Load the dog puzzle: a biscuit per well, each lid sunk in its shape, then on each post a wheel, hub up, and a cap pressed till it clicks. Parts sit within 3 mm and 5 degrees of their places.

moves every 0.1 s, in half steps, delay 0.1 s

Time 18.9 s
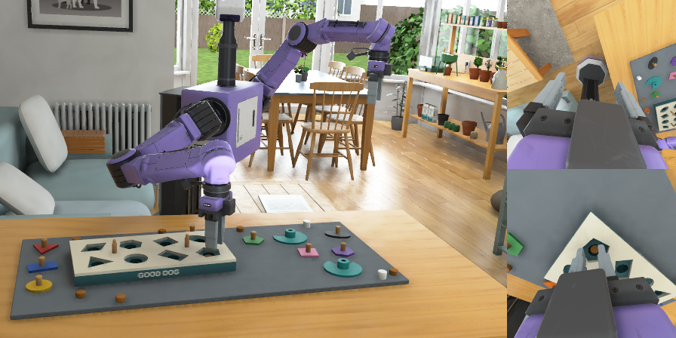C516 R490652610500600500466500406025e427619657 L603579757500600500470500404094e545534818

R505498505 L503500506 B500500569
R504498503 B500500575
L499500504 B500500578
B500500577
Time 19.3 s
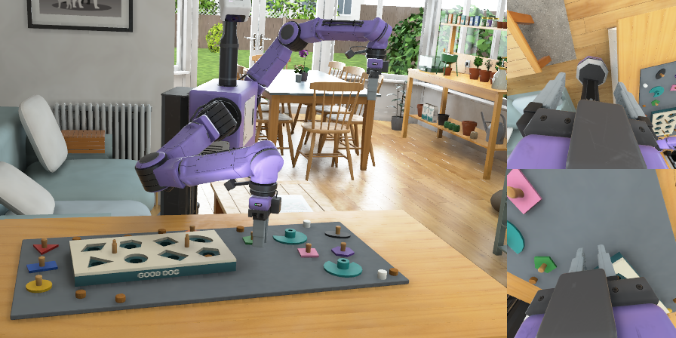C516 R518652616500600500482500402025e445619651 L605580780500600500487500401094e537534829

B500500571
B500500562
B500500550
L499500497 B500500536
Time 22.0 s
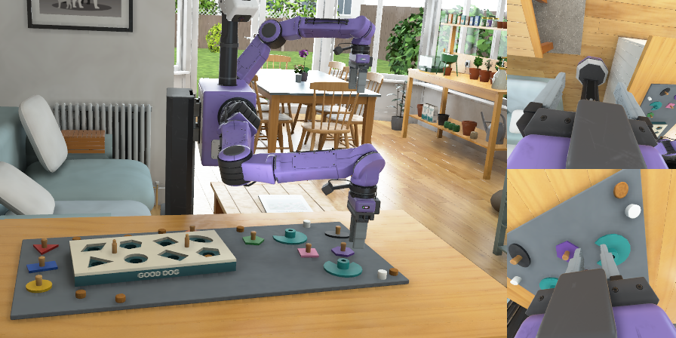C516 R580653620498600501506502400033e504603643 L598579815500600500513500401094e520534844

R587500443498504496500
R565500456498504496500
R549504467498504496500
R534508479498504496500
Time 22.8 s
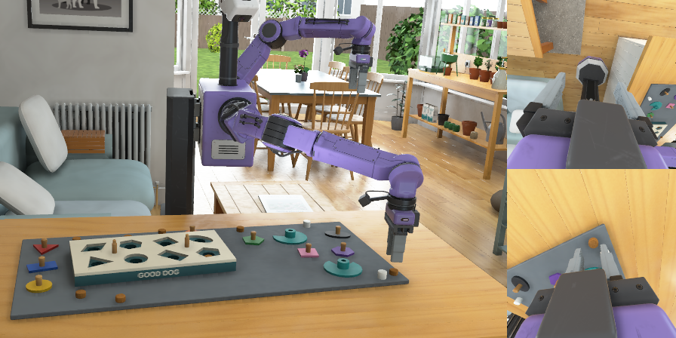C516 R598656609500600500503500400033e525587649 L598579815500600500513500401094e520534844

hold
hold
hold
R498512499500500500495
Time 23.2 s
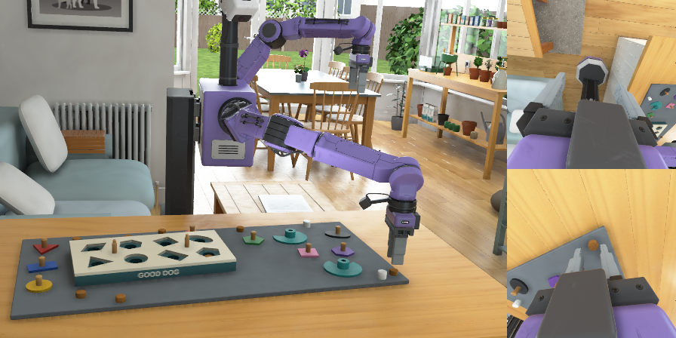C516 R598656609500600500503500400033e525587649 L598579815500600500513500401094e520534844

R498522496
R498532496
R498532496
R498526499
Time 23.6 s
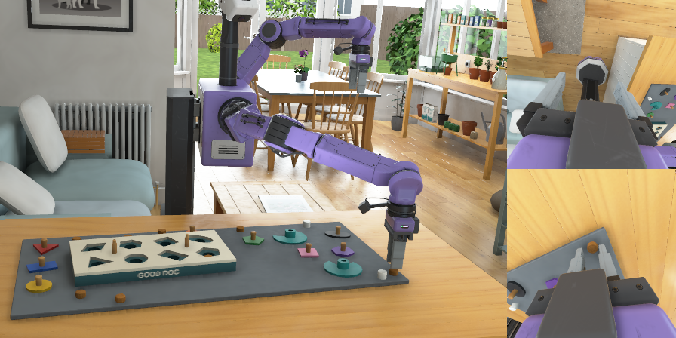C516 R598661608500600500503500400028e526588649 L598579815500600500513500401094e520534844

R499520502500500500495
hold
R499508502500500500495
R500504500
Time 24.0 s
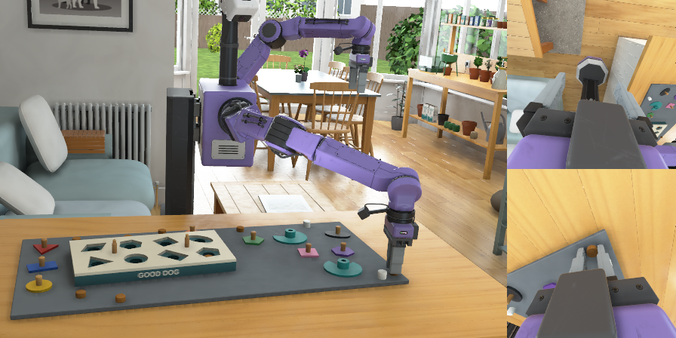C516 R598663608500600500502500400020e527589650 L598579815500600500513500401094e520534844

R500504500500500500496
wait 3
R500500500
R495480504
R489458510
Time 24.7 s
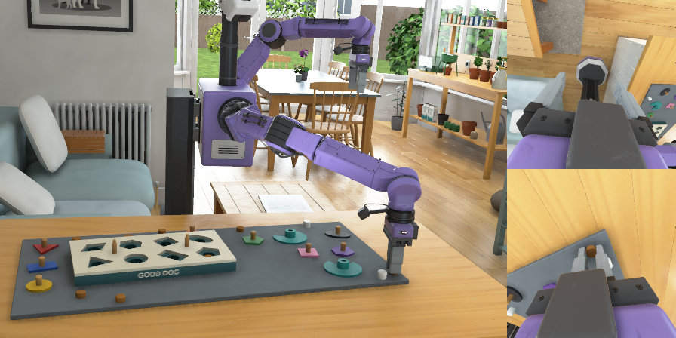C516 R597663609500600500503500400019e527589649 L598580815500600500513500401094e520534844

R478442520
R467442531
R455454545
R445466558
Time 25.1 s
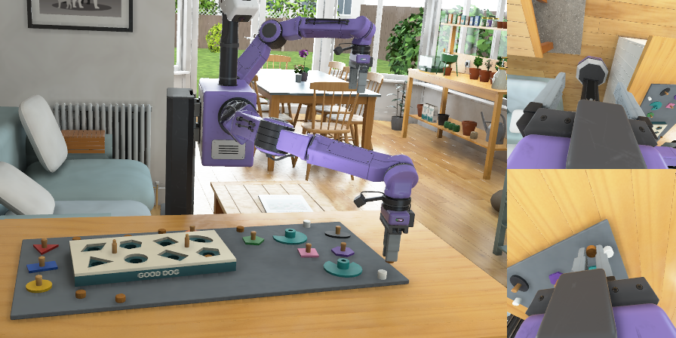C516 R594655612500600500502500400019e520589647 L598579815500600500513500401094e520534844

R431476573
R421482582
R421486578499502502500
R428488566
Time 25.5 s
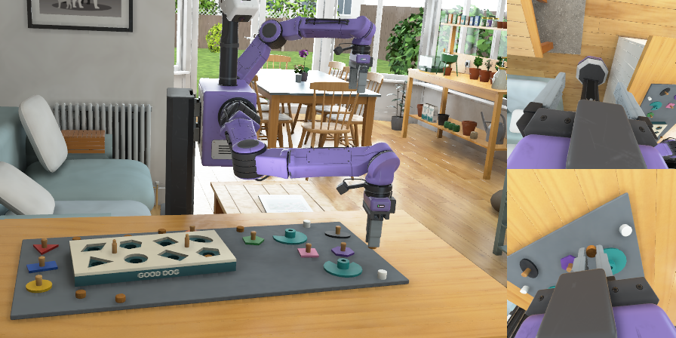C516 R584651623501600500503500400019e504605644 L598580815500600500513500401094e520534844

R442492551
R458496537
R471500527
R482502517
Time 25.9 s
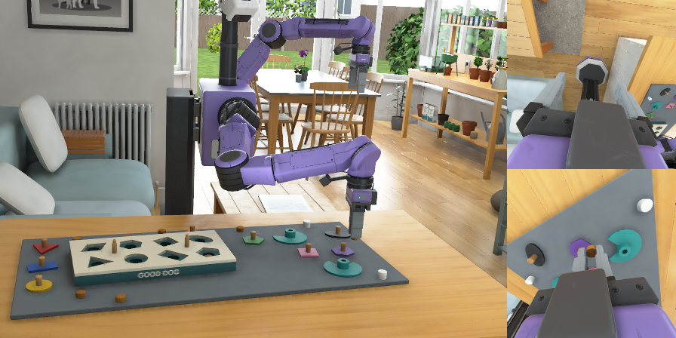C516 R575650632501600499502499400019e495613645 L598579815500600500513500401094e520534844

hold
hold
R498500503
hold
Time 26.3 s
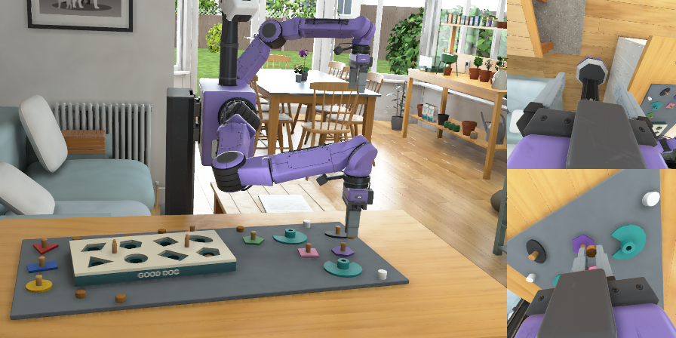C516 R573650633500600500502500400019e493614645 L598579815500600500513500401094e520534844

hold
hold
B497500501
B488500505
B474500510
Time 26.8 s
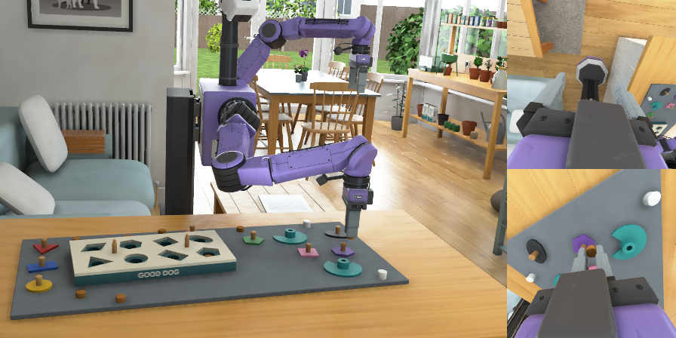C516 R573650633500600500502500400019e492614645 L598580815500600500514500401094e520534844

B459499516
B448499520
B440499523
B435499523
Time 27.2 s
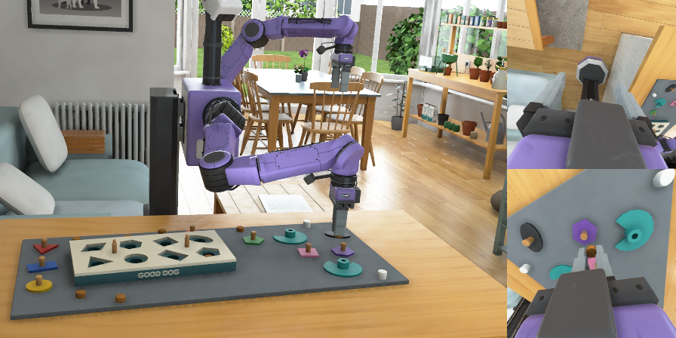C516 R560650636500600500507500400019e479614643 L575579819500600500519500402094e496534844

L500500500 B432498526
R503502500 B434498525
B440499523
B449499517
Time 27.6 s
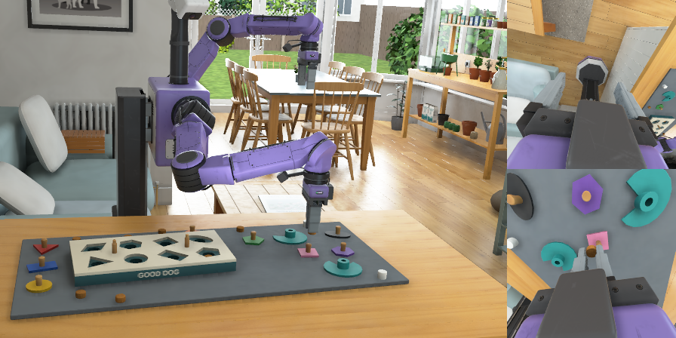C516 R544650638500600500514500401019e462614640 L546579821500600500526500403094e465534841

R503502500 L506502499 B461499515
R506502499 B474500510
hold
B497500494
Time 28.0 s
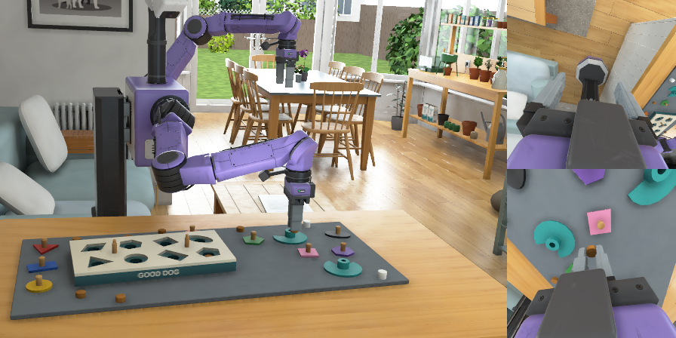C516 R536650638500600500517500402019e455614638 L532579822501600500528500404094e452534839

B501500484
B501500470
R494500498 L495498496 B501500458
R494500495 L495496493 B500500446
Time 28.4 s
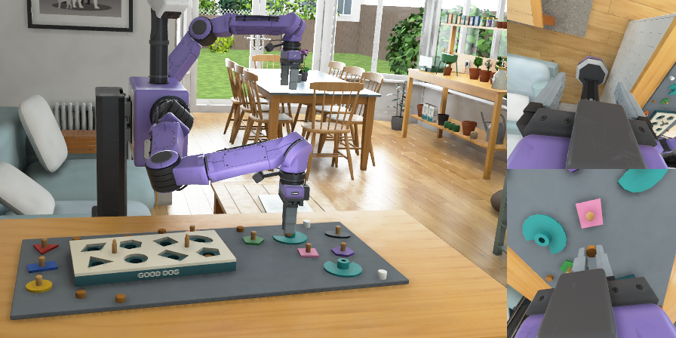C516 R530650632500600500512500401019e450614636 L537580816500600500523500403094e455534837

B500500437
R497500498 B500500428
R498500499 B500500423
L501500498 B500500418
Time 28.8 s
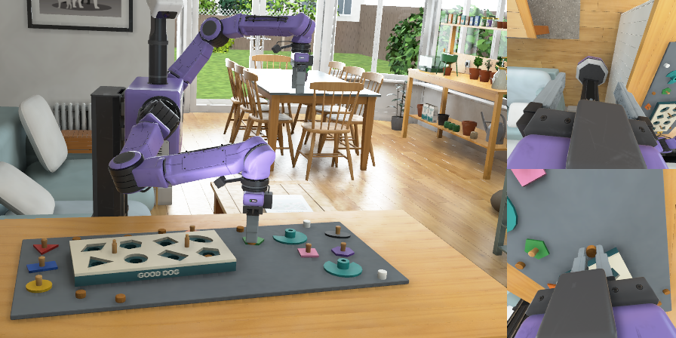C516 R500650610500600500491500400019e421614631 L545580788500600500502500400094e471534826

B500500416
B500500415
B500500418
B500500422
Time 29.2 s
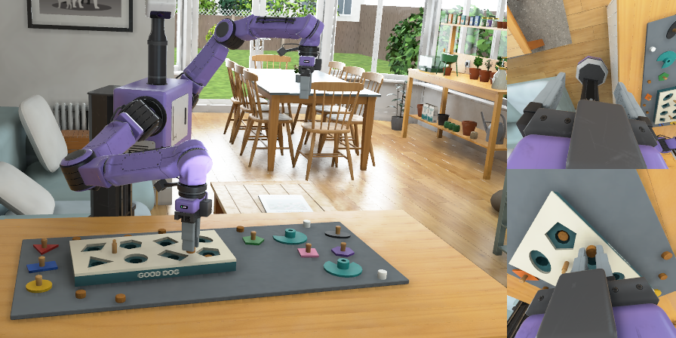C516 R467650596500600500471500404019e398614632 L548579760500600500482500402094e481535815

B500500427
B500500435
L500500504 B500500444
B500500456
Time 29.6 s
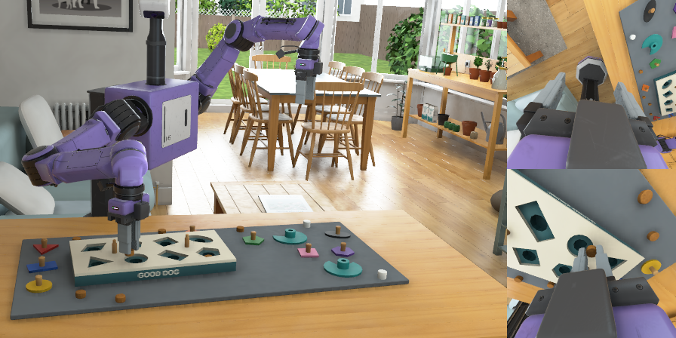C516 R433650588500600500453500412019e371614638 L545579733500600500463500407094e491535799

R504498502 B500500467
L502500504 B500500481
R506498502
L504500506
